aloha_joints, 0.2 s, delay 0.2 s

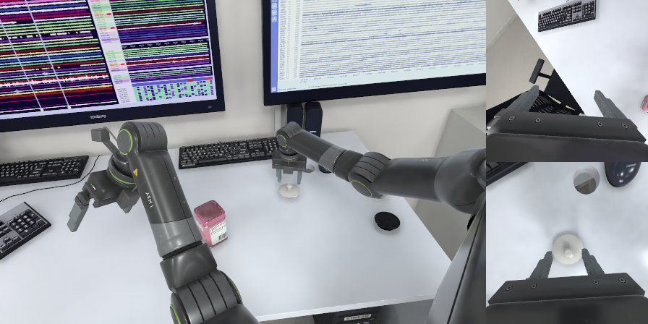R joints 44 30 42 18 -84 52, 642 -489 812, 8 -16 -98, -90 -44 0, 58. L joints 65 -9 67 -29 -107 7, 716 111 1086, 45 38 -81, 8 -92 -39, 110. Torso joints 731. Camera 181 278 1546, 53 -61 -59, -78 -63 -5
[1.135, -0.151, 1.166, -0.504, -1.873, 0.117, 1.00, 0.764, 0.532, 0.735, 0.308, -1.459, 0.912, 0.52, 0.731]

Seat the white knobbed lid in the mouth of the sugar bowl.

[1.136, -0.151, 1.164, -0.503, -1.872, 0.118, 1.00, 0.763, 0.531, 0.721, 0.308, -1.445, 0.910, 0.52, 0.731]
